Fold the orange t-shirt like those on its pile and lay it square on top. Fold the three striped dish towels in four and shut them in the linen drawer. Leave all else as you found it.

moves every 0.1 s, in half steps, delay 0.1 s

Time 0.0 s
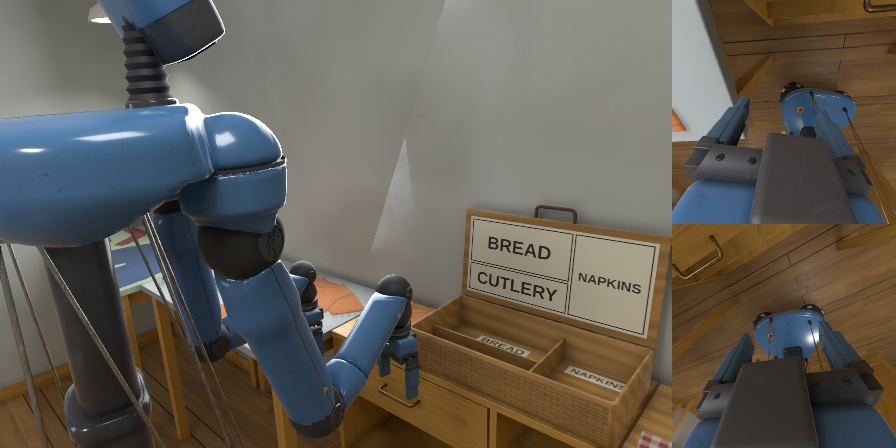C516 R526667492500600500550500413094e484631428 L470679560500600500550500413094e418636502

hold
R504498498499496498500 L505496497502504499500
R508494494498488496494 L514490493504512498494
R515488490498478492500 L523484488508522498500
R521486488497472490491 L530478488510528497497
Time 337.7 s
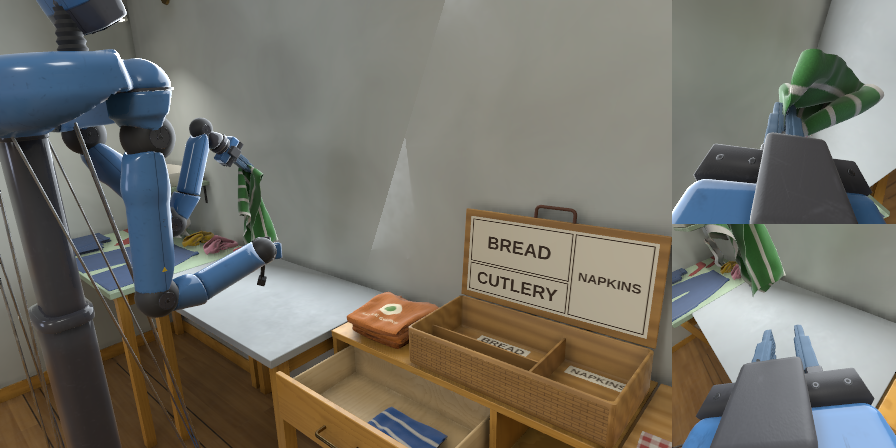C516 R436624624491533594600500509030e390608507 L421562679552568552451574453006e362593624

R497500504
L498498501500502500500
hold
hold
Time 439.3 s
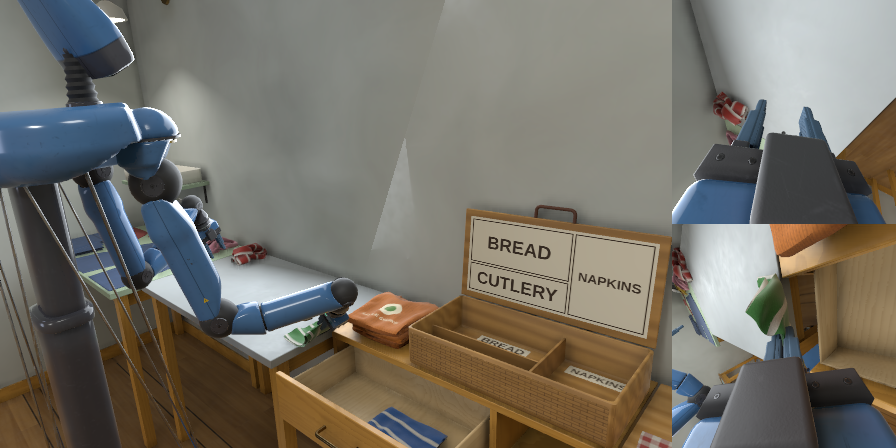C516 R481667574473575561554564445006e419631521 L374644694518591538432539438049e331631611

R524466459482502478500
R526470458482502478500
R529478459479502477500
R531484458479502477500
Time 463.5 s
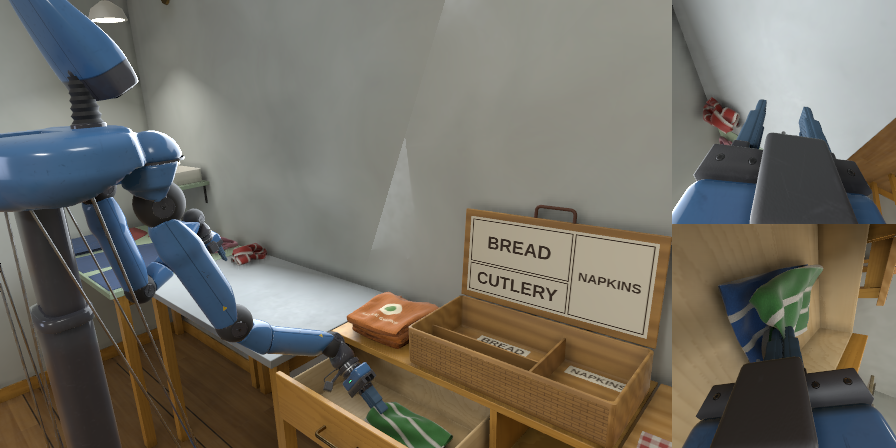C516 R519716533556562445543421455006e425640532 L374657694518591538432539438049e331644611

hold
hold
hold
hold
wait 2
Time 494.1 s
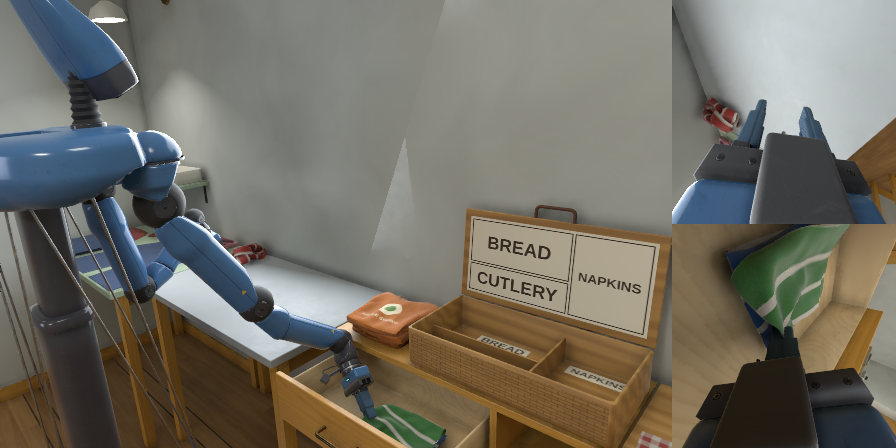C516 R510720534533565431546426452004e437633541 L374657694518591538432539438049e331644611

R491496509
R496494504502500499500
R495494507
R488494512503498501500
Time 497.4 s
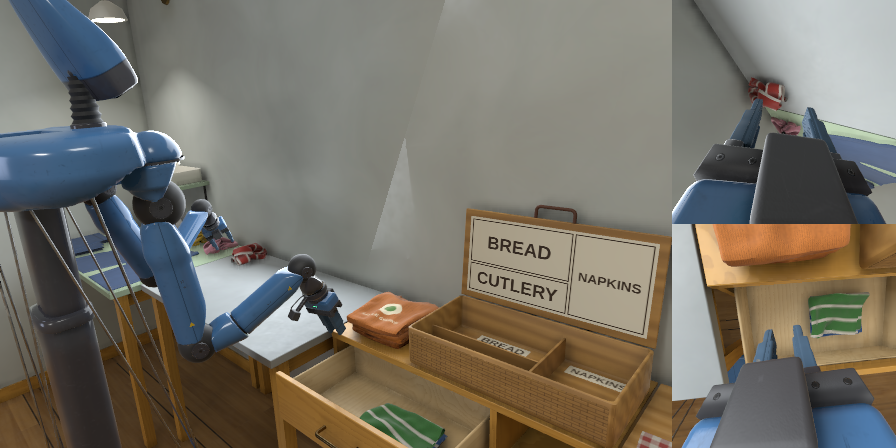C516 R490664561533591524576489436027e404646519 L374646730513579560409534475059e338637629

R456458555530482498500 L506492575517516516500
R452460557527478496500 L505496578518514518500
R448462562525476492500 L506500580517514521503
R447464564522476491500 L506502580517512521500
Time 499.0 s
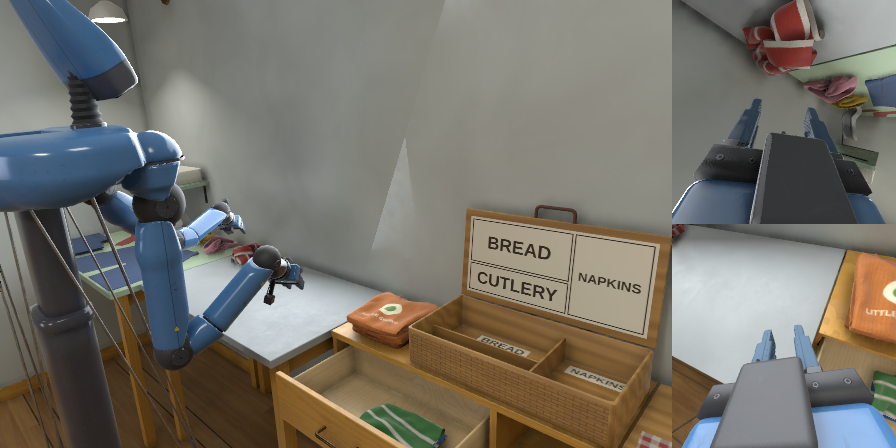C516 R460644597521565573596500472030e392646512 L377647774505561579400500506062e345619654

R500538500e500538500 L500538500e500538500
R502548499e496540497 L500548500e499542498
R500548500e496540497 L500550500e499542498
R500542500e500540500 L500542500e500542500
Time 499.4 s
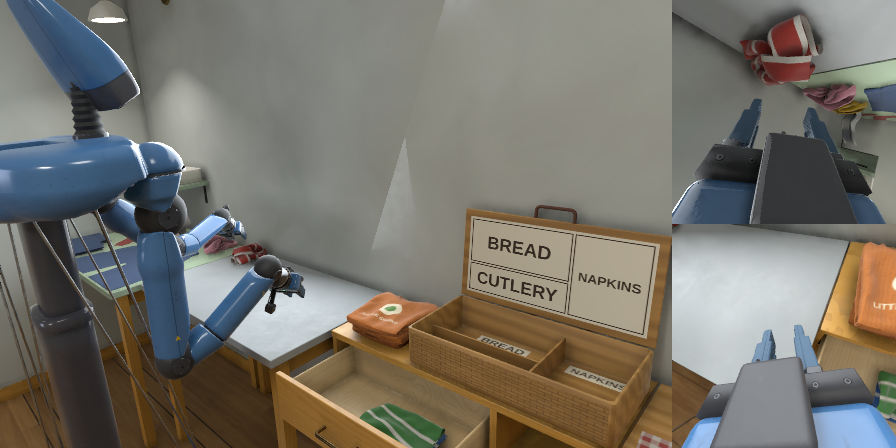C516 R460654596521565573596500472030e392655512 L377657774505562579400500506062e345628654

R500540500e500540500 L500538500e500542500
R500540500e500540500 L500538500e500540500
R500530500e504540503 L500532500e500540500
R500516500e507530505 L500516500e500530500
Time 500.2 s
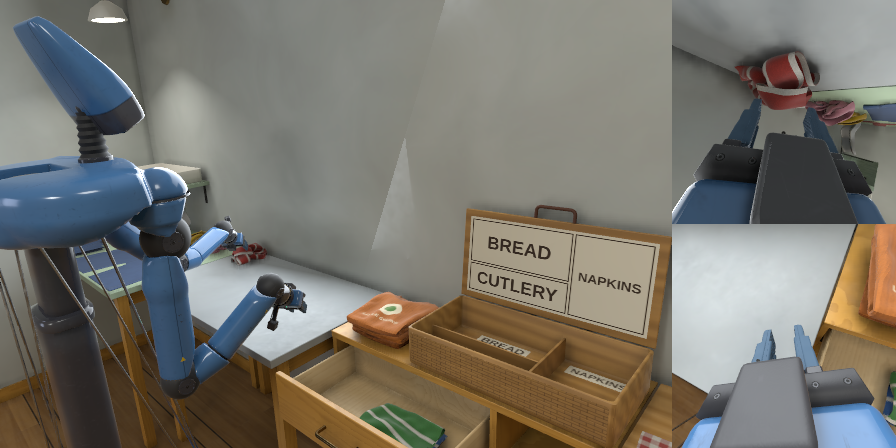C516 R460664597522565573596500472030e392666512 L377667774505561579400500506062e345639654

hold
L500502504
L502504513500500500496
L502506521
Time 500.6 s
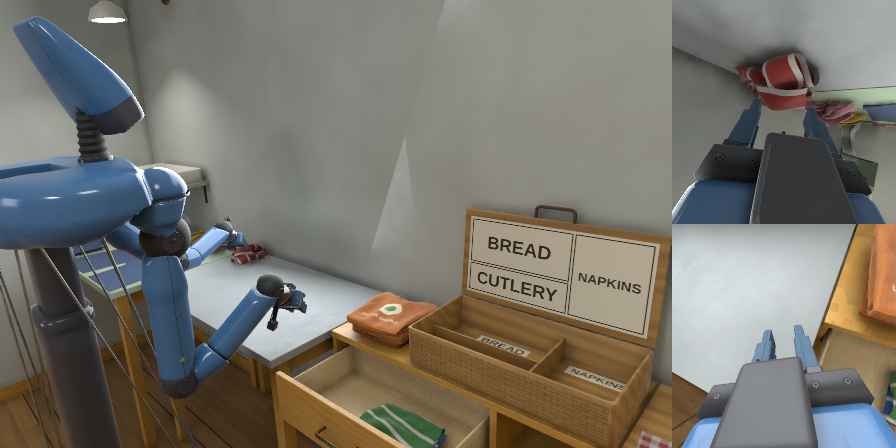C516 R460664597521565573596500472030e392666512 L377667775505562579400500506062e346637655

L502510526500500500494
L502516526
L502520521
L502524517
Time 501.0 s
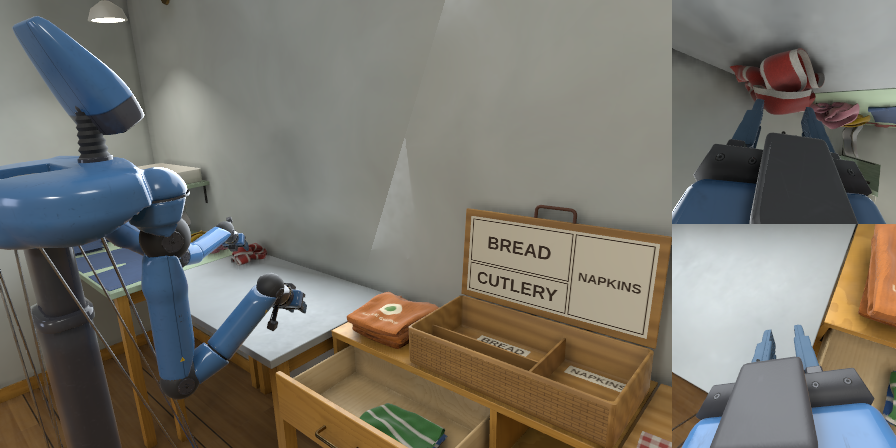C516 R460664597521565573596500472030e392666512 L377670781505562579400500506056e347631660

L501528511
L501524506
L501518502500502500500
L500510500
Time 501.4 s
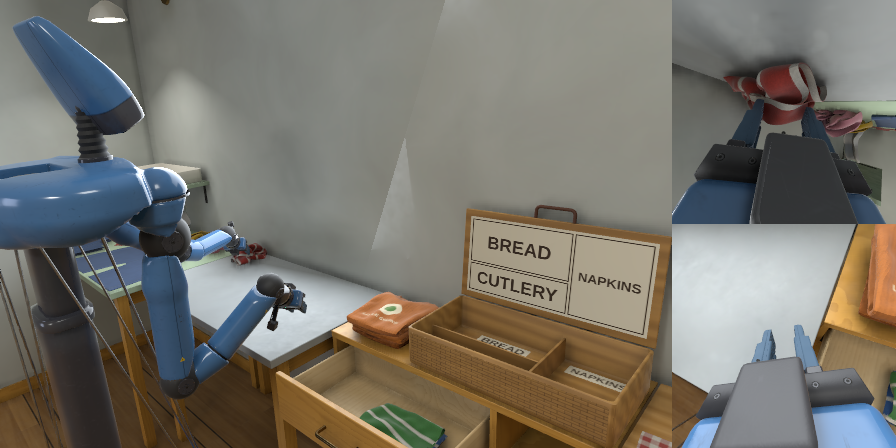C516 R460664597521565573596500472030e392666512 L378676783505562579400500506056e347628663

hold
L500500500
L500500500500500500490
hold
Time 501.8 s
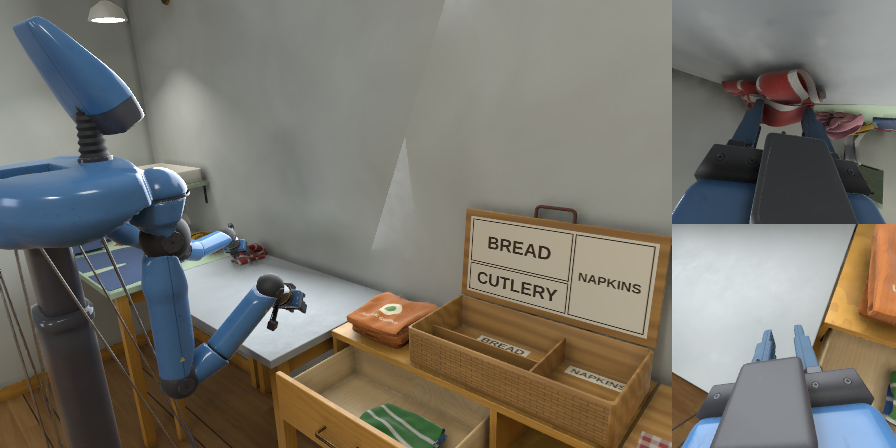C516 R460664597521565573596500472030e392666512 L377677783505562579400500507056e347628663

hold
L500498500500500500497
hold
hold
L500500500500500500490
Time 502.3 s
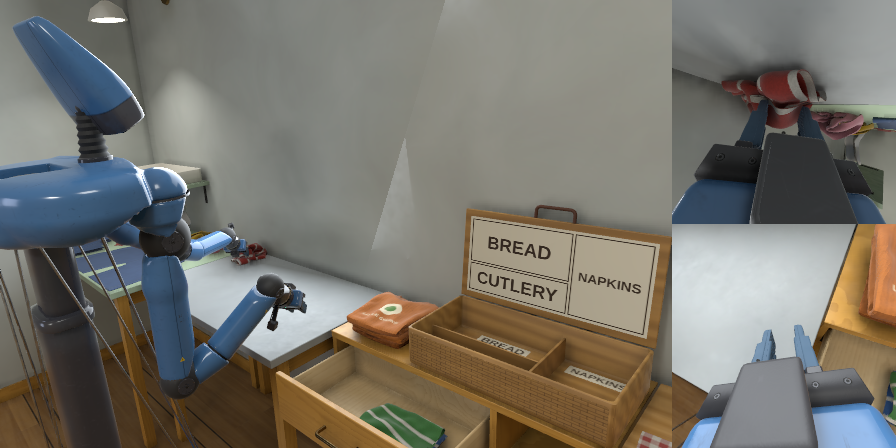C516 R460664597521565573596500472030e392666512 L377677783505562579400500507044e347628663

hold
L500500500500500500497
hold
hold
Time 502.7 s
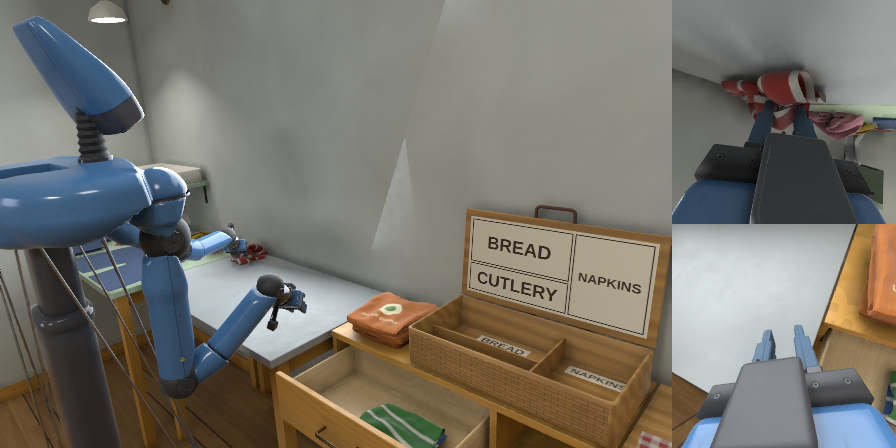C516 R460664597521565573596500472030e392666512 L377677783505562579400500507032e347628663

L499498498500500500490
hold
L500500500
hold
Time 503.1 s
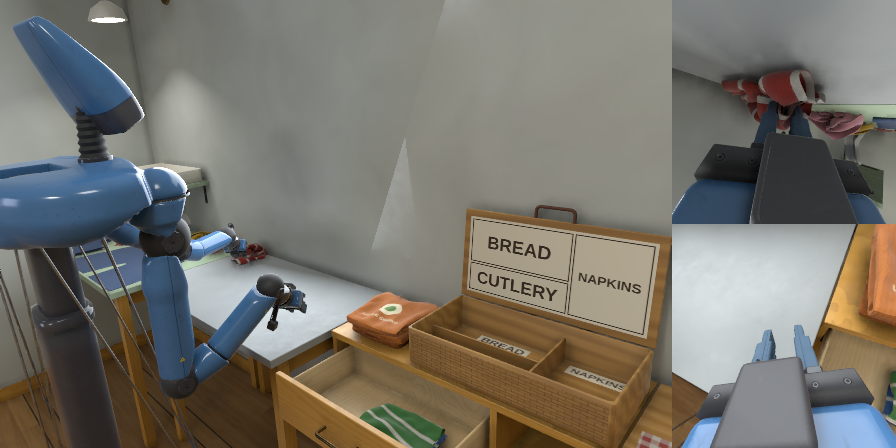C516 R460664597521565573596500472030e392666512 L377677783505562579400500507022e347628663

hold
L500500500500500500490
hold
hold
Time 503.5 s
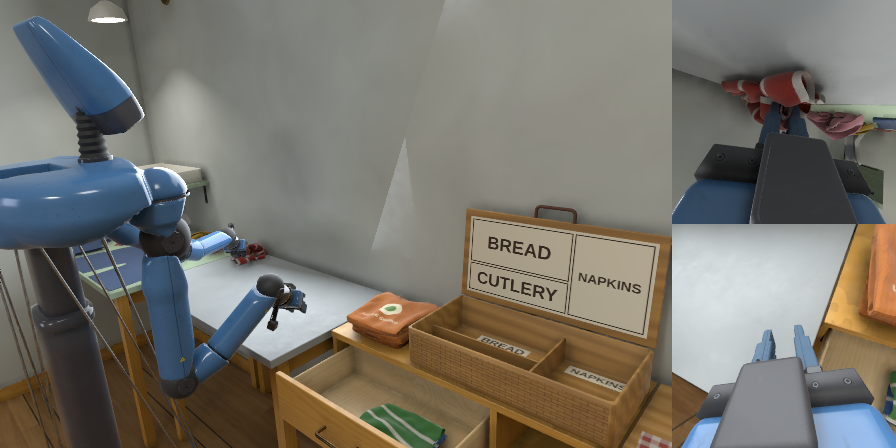C516 R460664597521565573596500472030e392666512 L378677783505562578400500507013e347628663

L500498500500500500494
L500498500500500500494
hold
hold
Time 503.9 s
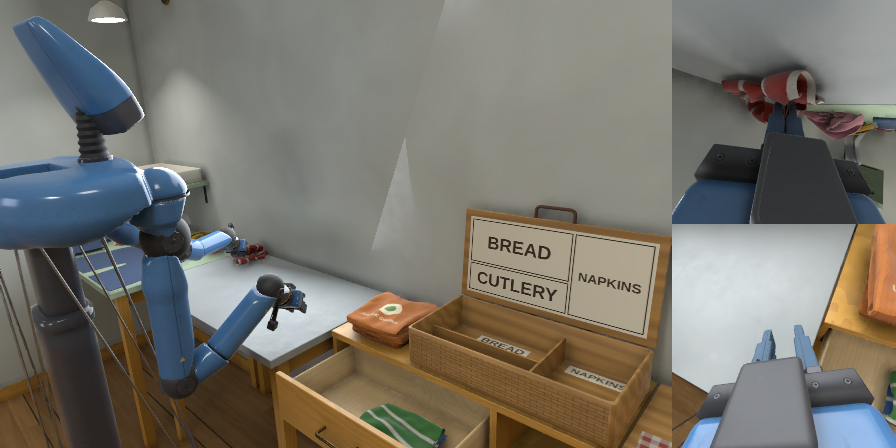C516 R460664597521565573596500472030e392666512 L378677783505562578400500507007e347628663

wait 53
R500494500e500492500 L499494498e499494498
R500484500e500482500 L499484498e499484498
R500472500e500474500 L500472500e500474500
R499464498e500466500 L500464500e500466500
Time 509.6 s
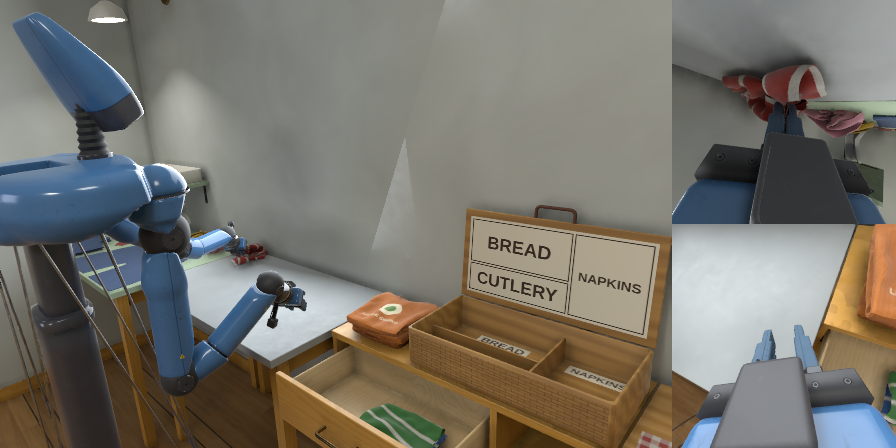C516 R460661597521565573596500472030e392664512 L377675783505562578400500507007e347626663

R499456498e501462502 L500456500e499462498
R500450500e504460504 L499448498e501464497
R500452500e504460503 L499452498e501464497
R500458500e500460500 L500458500e500460500
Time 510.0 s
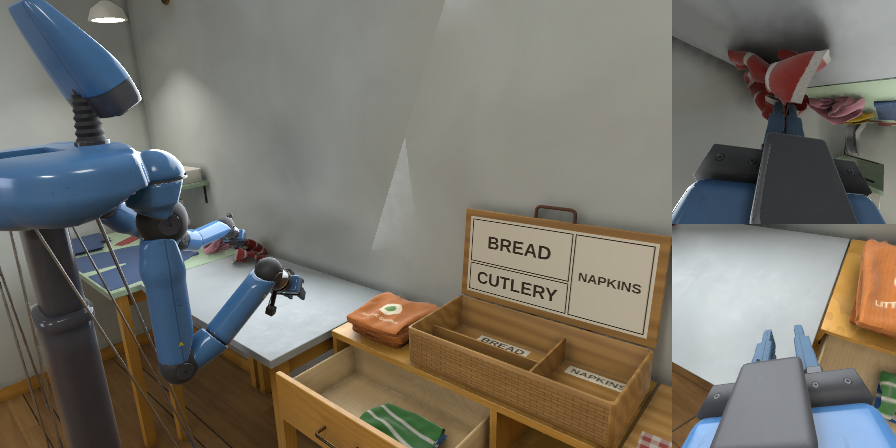C516 R460650597521565573596500472030e393654513 L377663783505562578400500507006e347616662

R500460500e499460498 L500460500e500460500
R500460500e500460500 L500458500e500460500
R499462498e497460499 L500462500e500460500
R499460498e499460498 L500460500e500460500
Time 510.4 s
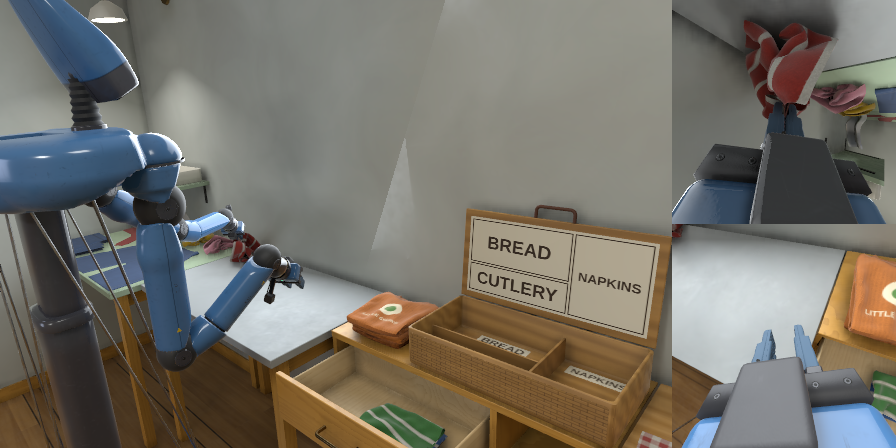C516 R460642597521565573596500472030e393647513 L377655783505562578400500507006e347609662

R500460500e499460498 L500460500e500460500
R500460500e500460500 L500458500e500462500
R500462500e500462500 L500460500e500462500
R500462500e499462498 L499464498e500462500
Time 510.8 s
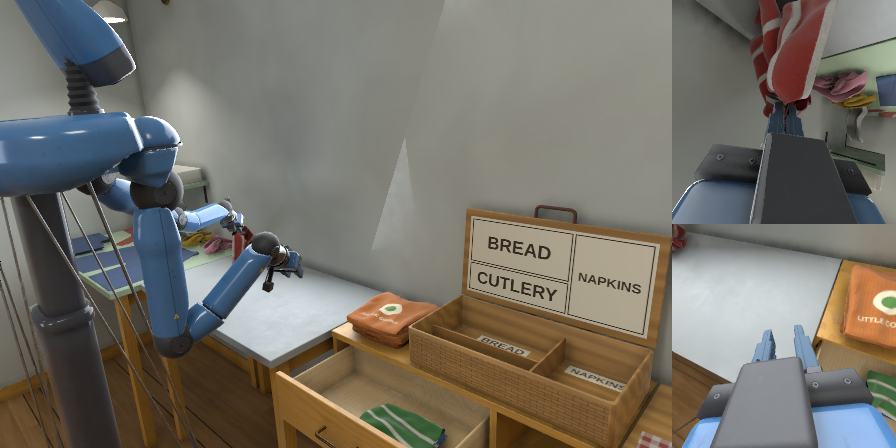C516 R460632597521565573596500472030e393636513 L378645783505562578400500507006e347598663

R500460500e499460498 L499462498e499462498
R499458498e500460500 L500458500e500460500
R499460498e500460500 L500456500e500460500
R500460500e500460500 L500458500e500460500
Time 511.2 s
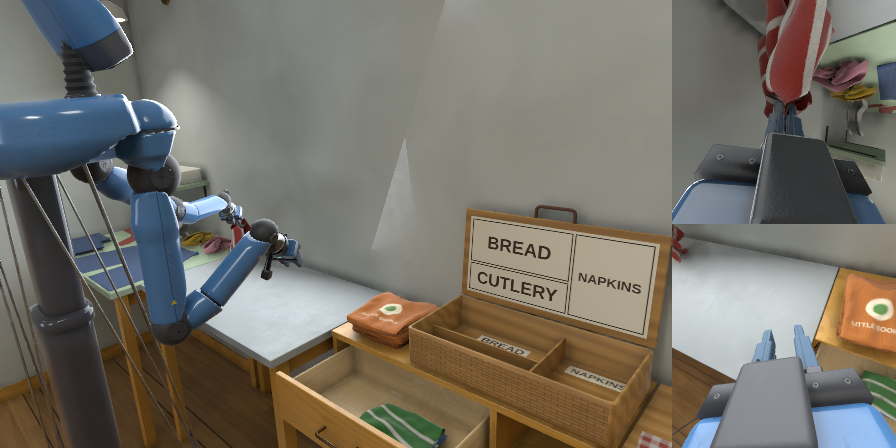C516 R460623596521565573596500472030e393627513 L377636783505562578400500507006e347589663

R500462500e499460498 L500462500e500460500
R500462500e499460498 L500462500e500462500
R500462500e499460498 L499462498e500462500
R500460500e500460500 L499460498e500460500
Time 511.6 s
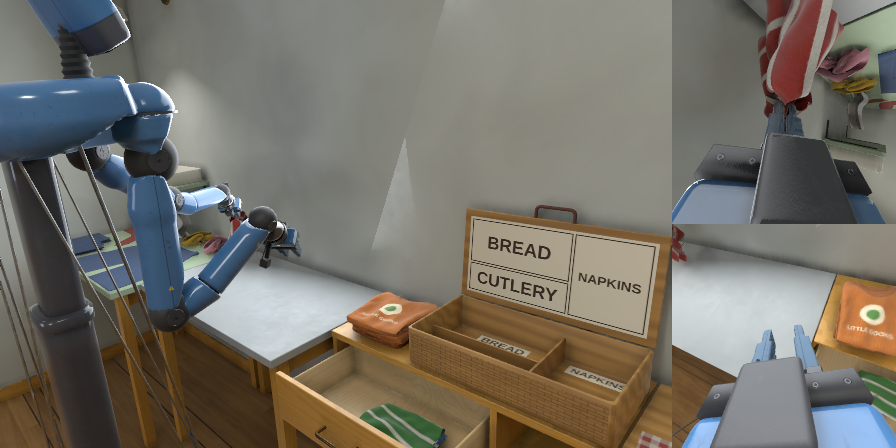C516 R460614597521565573596500472030e393618513 L377628783505562578400500507006e347580662

R499460498e500460500 L500458500e500460500
R499464498e497462499 L500462500e500460500
R500472500e493460495 L500472500e501458502
R500484500e496474496 L500484500e501472502
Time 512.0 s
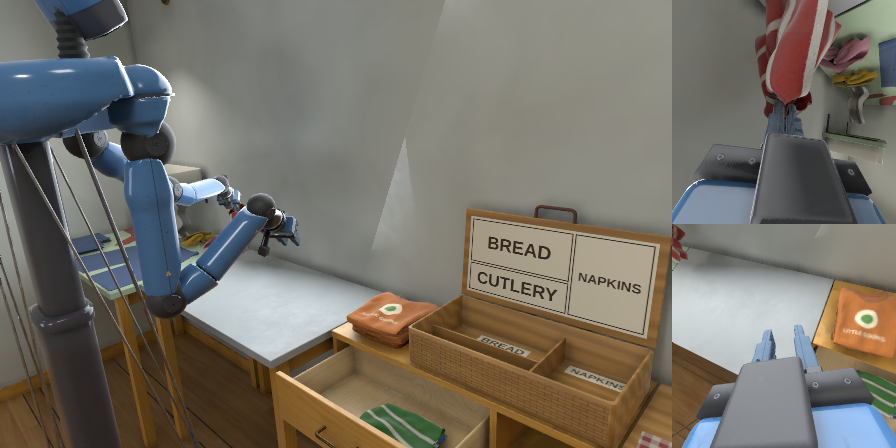C516 R460607597521565573596500472030e393612513 L377621783505562579400500507006e347574663

Re497490499 Le500492500
R500498500
hold
hold
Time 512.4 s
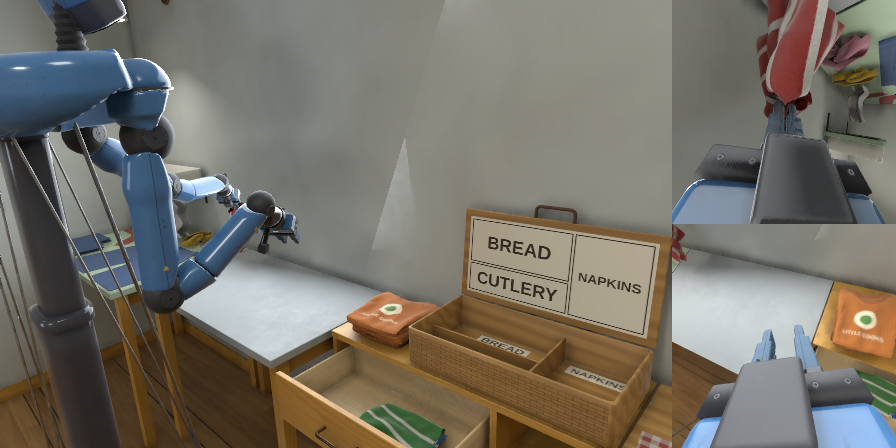C516 R460606597521565573596500472030e392608512 L377620783505562578400500507006e347570663

hold
hold
hold
hold
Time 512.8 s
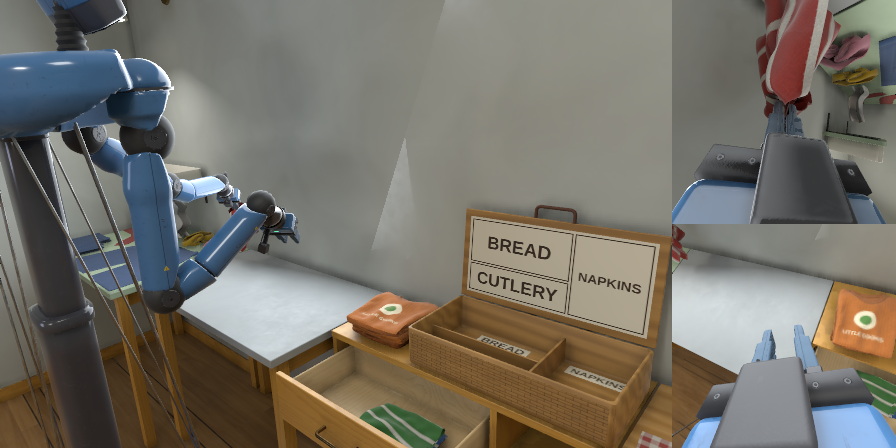C516 R460606597521565573596500472030e392608512 L377620783505562578400500507006e347570663

hold
R496500502502498499500 L501482493502500499500
R496500504 L504466485
R494502505504496500500 L505452478501500497500
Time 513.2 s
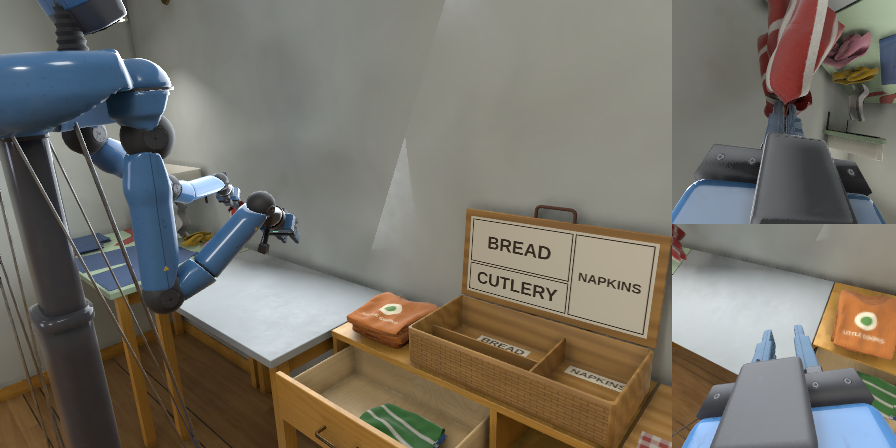C516 R460606597521564574596500473030e392608512 L378616782506561579400500507006e347573660

R490504507506494499500 L507440474503498496500
R488504508506494499500 L508436471503498496500
R488504508504496500500 L509438469503500496500
R489506510504494498500 L508440467503500496500
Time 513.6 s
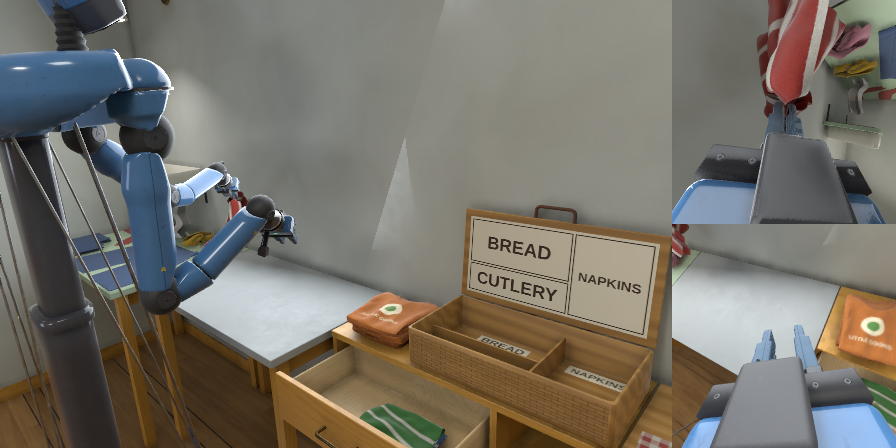C516 R458607599518561577597500477030e390608511 L380602775507559580400503506006e346580655

R489506510505494497500 L510442466503500496500
R489506510506496499500 L513442464504500496500
R487508511506494499500 L514446460503498496500
R487508511506494499500 L514448457503498496500
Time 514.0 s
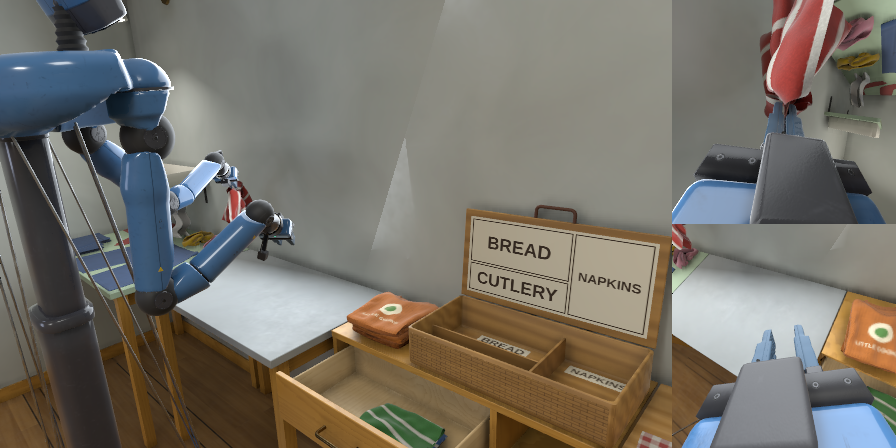C516 R455609601516558580598500481030e389608509 L382591768508557581400506506006e347583651

R488508512506494499500 L516450456503500496500
R488508512506494499500 L515452454502500495500
R488508512506494499500 L518454451502500495500
R487510513506494499500 L520456450502502495500
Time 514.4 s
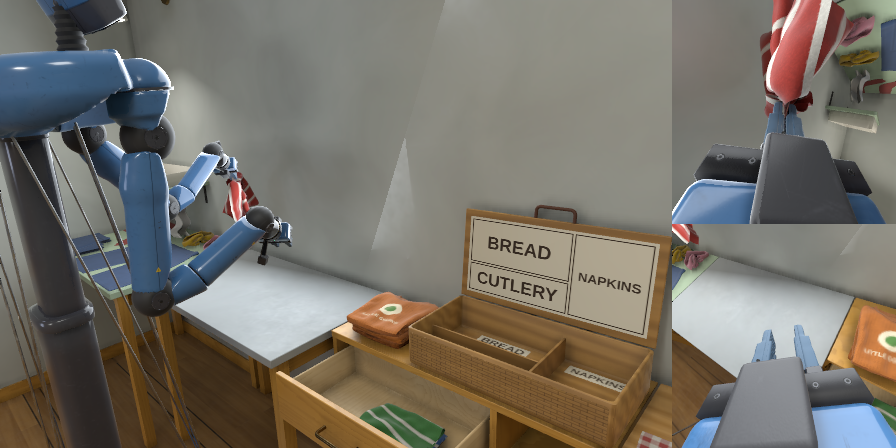C516 R453611604512554583599500485030e388608508 L386581758510556582401509506006e348586647

R488510512506494499500 L520458450502502495500
R488508512506496499500 L522460449502500495500
R488510512506496499500 L522462449503500496500
R488512512506494499500 L522464446503500496500
